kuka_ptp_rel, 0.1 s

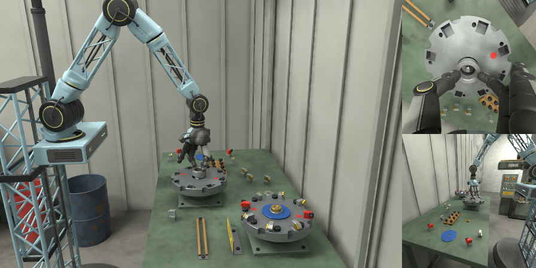R joints 12 32 15 119 -16 31 -115, 623 -2 1012, -1 -1 -100, -64 77 0, 37, tips 0 -31 176, 30 103 174, 0 29 178, -30 103 174. Torso joints 624. Base. Camera 631 -1371 1595, 0 95 -31, 100 -1 -3

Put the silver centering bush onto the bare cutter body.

PTP_REL {A1 -0.12, A2 0.24, A3 -0.11, A4 0.03, A5 -0.12, A6 -0.26, A7 0.13}
GRIP(22.5)
